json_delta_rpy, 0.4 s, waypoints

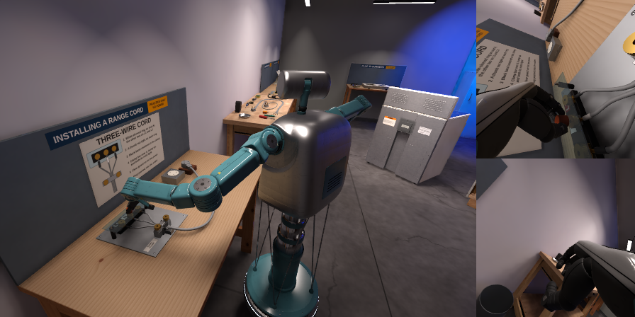R 376 -499 132, 65 2 -76, 76 -16 64, 18, tips 17 23 106, 17 70 108, 6 44 75. L 400 671 79, 32 36 -88, -78 62 -4, 13, tips 14 -28 124, 24 -56 126, 6 -57 125. Base. Camera -474 868 723, 65 -61 -45, -67 -74 4

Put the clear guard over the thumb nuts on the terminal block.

{"right": {"position": {"x": 0.4, "y": 0.0, "z": 0.3}, "thumb": {"thumb_x": 0.0, "thumb_y": 0.1, "thumb_z": 0.0}, "index": {"index_x": -0.1, "index_y": -0.1, "index_z": 0.0}, "middle": {"middle_x": 0.0, "middle_y": 0.0, "middle_z": 0.1}}, "left": {"position": {"x": 0.0, "y": 0.0, "z": -1.0}, "rotation": {"roll": 0.0, "pitch": 0.0, "yaw": 0.6}, "grip": 0.13, "thumb": {"thumb_x": 0.0, "thumb_y": 0.9, "thumb_z": 0.0}, "index": {"index_x": 0.0, "index_y": -0.1, "index_z": 0.1}, "middle": {"middle_x": 0.0, "middle_y": -0.1, "middle_z": 0.0}}}
